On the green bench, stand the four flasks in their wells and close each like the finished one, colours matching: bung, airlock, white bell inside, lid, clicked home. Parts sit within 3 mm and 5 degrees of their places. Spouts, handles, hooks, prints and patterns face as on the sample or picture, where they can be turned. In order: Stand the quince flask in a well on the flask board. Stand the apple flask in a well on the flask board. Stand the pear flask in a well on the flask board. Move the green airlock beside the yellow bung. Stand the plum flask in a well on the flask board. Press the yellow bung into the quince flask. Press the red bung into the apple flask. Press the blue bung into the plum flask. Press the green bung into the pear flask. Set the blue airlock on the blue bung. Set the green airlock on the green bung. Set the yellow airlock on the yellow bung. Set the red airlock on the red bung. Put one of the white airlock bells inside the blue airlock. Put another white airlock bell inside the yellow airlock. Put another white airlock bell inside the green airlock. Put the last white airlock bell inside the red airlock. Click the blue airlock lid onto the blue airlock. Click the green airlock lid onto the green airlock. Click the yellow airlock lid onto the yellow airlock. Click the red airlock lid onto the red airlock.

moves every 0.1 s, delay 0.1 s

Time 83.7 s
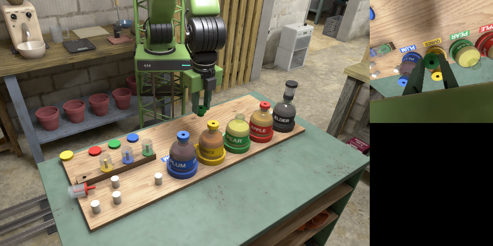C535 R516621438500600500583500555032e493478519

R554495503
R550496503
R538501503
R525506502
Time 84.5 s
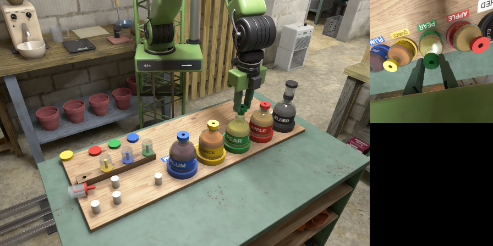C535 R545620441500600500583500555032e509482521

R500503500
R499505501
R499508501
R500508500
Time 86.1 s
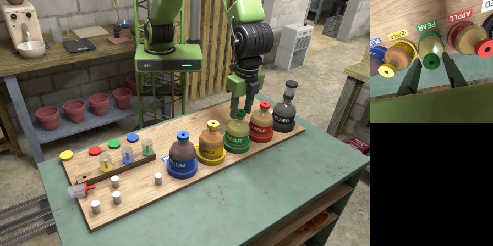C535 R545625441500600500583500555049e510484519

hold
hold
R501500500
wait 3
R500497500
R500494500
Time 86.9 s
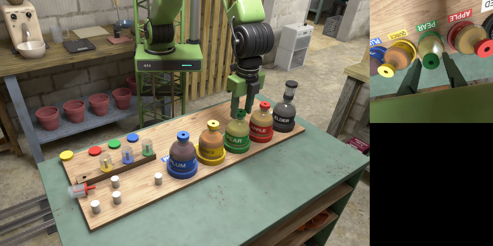C535 R545625441500600500583500555049e510484519

R500491500
R500492500
R500495500
R500498500500500501464
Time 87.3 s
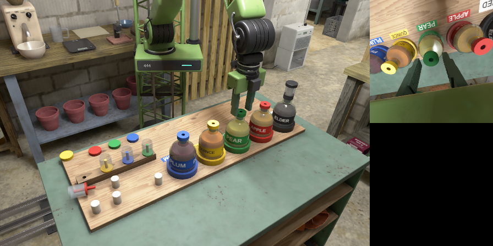C535 R545622441500600500583500555049e510482520

hold
R500502500
R500506500
R500508500
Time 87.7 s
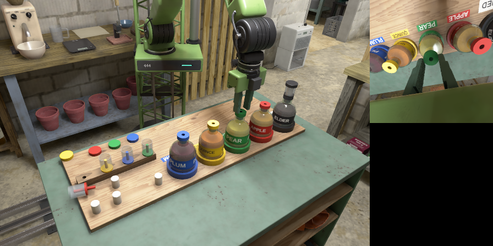C535 R545622441500600500583500555024e510482520

R500508501
R500508500
R500512500
R500516500
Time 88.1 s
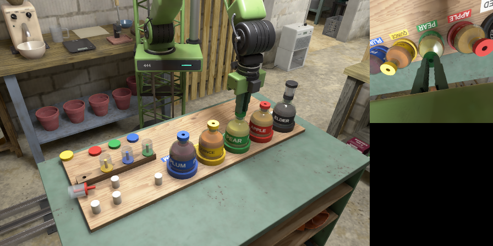C535 R545624441500600500583501555012e510483519

R500520500
R500523500
R500520500
R500519500
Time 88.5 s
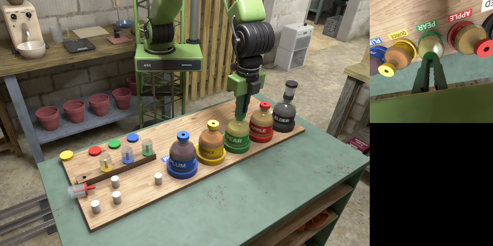C535 R545625441500600499583500555011e511484519

R500513500
R500507500
R500505500
R500503500
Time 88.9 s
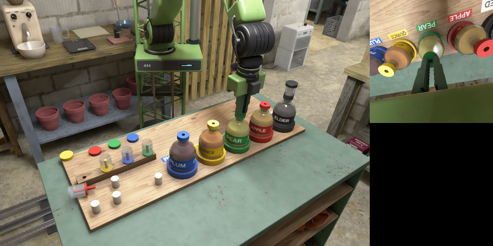C535 R545625441500600500583500555011e511484519

hold
hold
R499492500500500500539
R497482499
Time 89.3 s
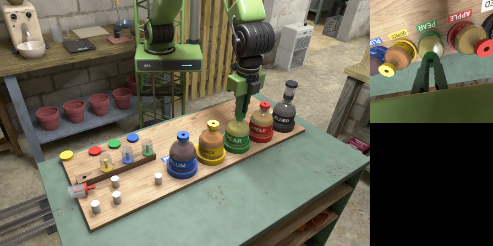C535 R545625441500600500583500555012e511484519

R485477495
R472482491
R458492486
R451500484
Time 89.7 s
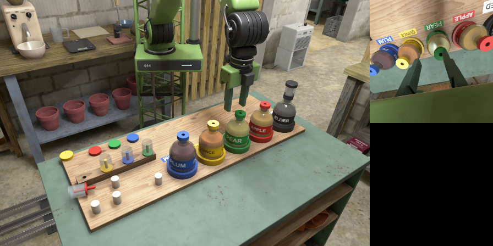C535 R537617438500600500583500555051e506480521

R447506482
R447507482
R447507483
R447507483
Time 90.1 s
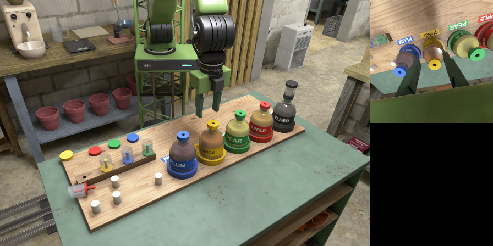C535 R512619429500600500583500555051e491481515

R447508482
R448507482
R448508482
R448507482
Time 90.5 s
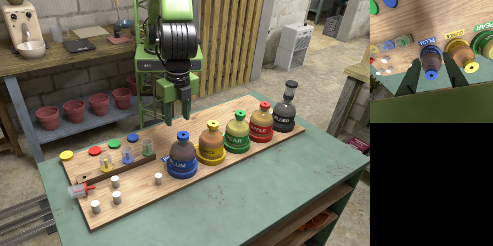C535 R489622422500600500583500555051e478484509

R447507483
R448508483
R450511483
R454515485
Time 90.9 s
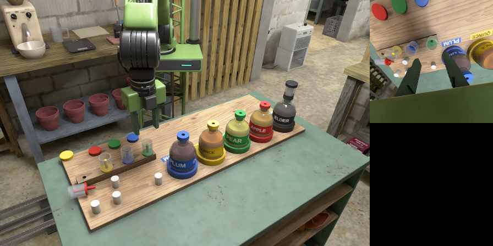C535 R470625415500600500583500555051e469488505

R467518489
R482519494
R494512498
hold
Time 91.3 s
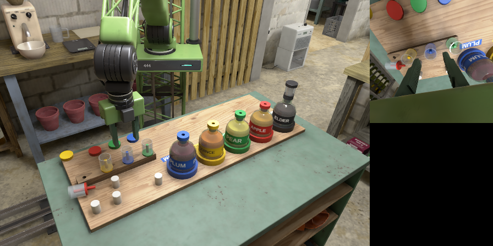C535 R458633411500600500583500555051e460494499

hold
hold
R500510499
R500520499
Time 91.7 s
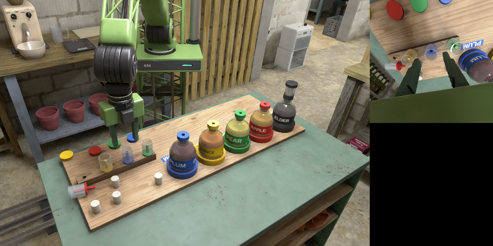C535 R458633411500600500583500555051e460494499

R500525499
R500522500
R500517500
R500513500501500500491
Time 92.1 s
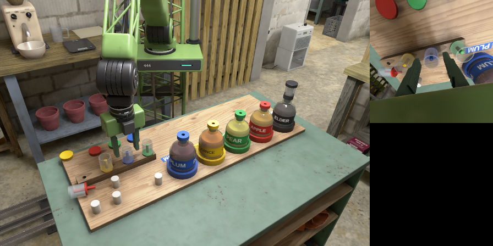C535 R458642411500600500583500555051e460498494

R500507500
R500505500
hold
hold
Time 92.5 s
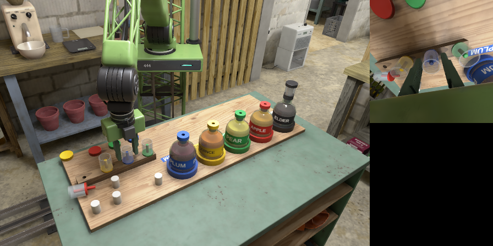C535 R458646411500600501583500555042e460501492

R500500500499500500460
R500500500500500500460
R500500500500500500465
hold
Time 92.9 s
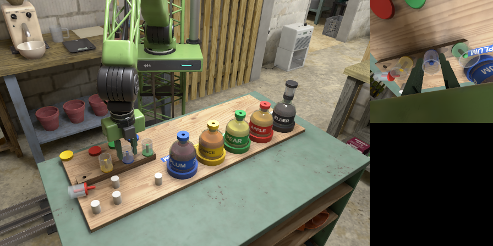C535 R458646411500600501583500555034e460501492

hold
hold
R500493500
R500486500
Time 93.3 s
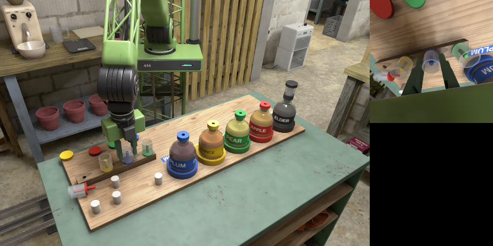C535 R458646411500600500583500555034e460501492

R500480500
R502478500
R509474500
R519472500
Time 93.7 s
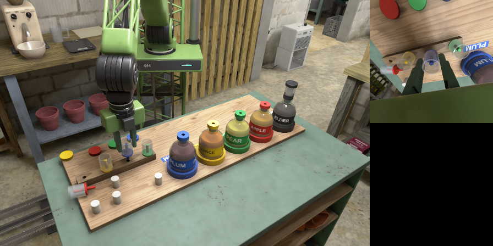C535 R458637411500600500583500555034e460497496

R530471499
R538471499
R541471499
R542471499
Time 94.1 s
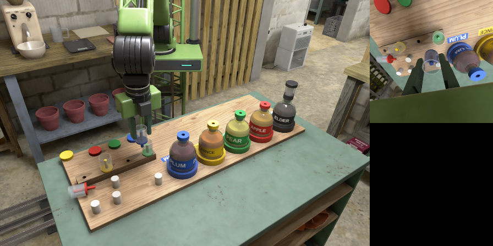C535 R472624410500600500583500555034e467491501

R542471499
R542473499
R540477499
R537482499
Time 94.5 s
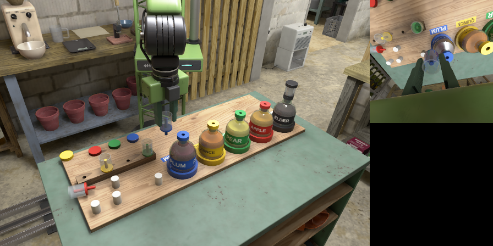C535 R490612410499600500583500555034e477487506

R526495499
R515506500
R506508499
hold
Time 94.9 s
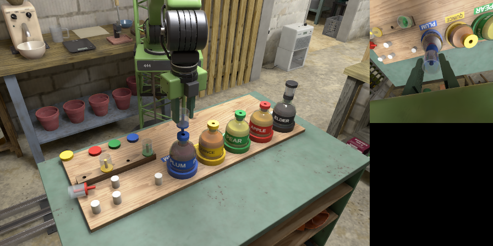C535 R499611410500600500583500555034e483487507

R500500500
hold
hold
hold
R500502501
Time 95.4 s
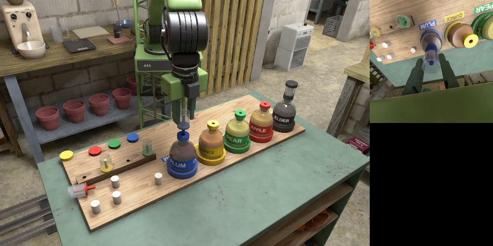C535 R500611410500600500583500555034e483487507

R500504501499500499500
R500505501
R500505501
R500505500
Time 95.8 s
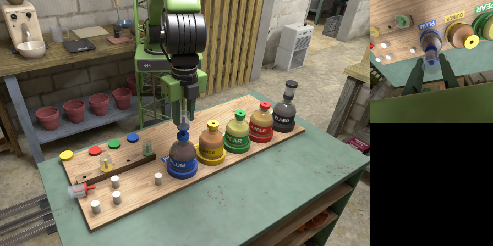C535 R499613410501600499583500555034e483487507

R500505500
R500503500
hold
hold
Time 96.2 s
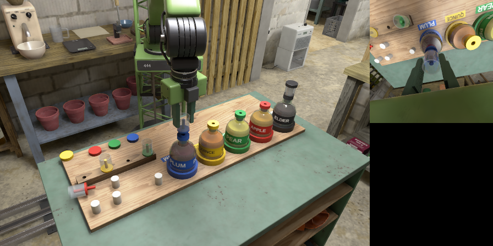C535 R500615410501600499583500555034e483488506

hold
R500504500
R500508500
R500511500
R500509500
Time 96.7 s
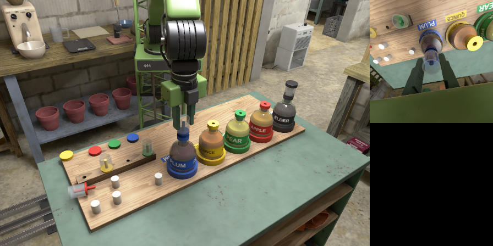C535 R500617410501600499583500555034e483489505

R500506500
hold
hold
R500507500
R500512500
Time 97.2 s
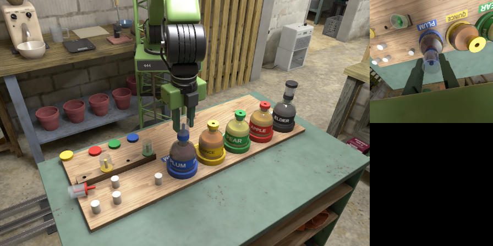C535 R500618410501600499583500555034e484489505

R500516500
R500519500
R500520500
hold
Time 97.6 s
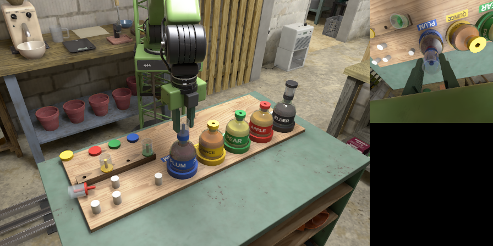C535 R500619410501600499583500555034e484490504

hold
hold
R500509500
R500501500
R500497500
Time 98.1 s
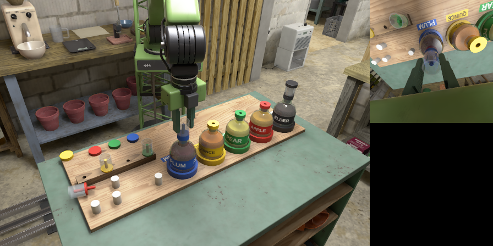C535 R500619410501600499583500555033e484490504

R500495500
R500494500
hold
hold
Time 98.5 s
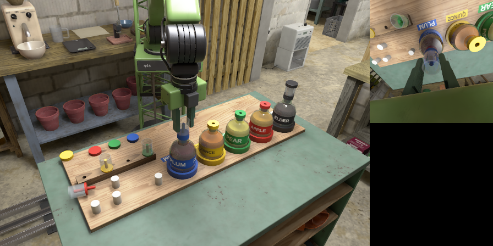C535 R500618410501600500583500555034e484489505

hold
hold
R499499500
R499502500
R499504500500501500515
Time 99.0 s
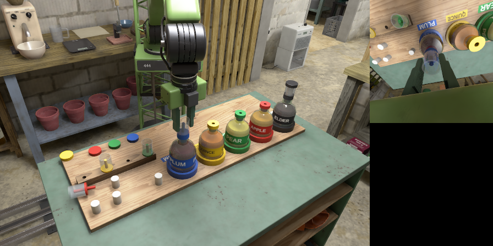C535 R499618410501600499583500555034e484489505

R500503500
R500500500500500500500
hold
R500501500
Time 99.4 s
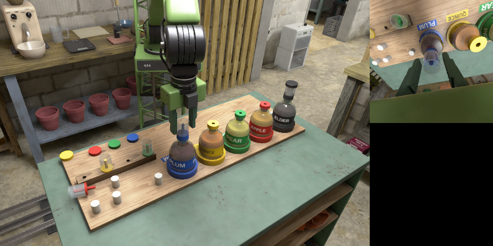C535 R499619410501600499583500555049e483490504

hold
hold
R500491500
R500480500500500500503
R498468501
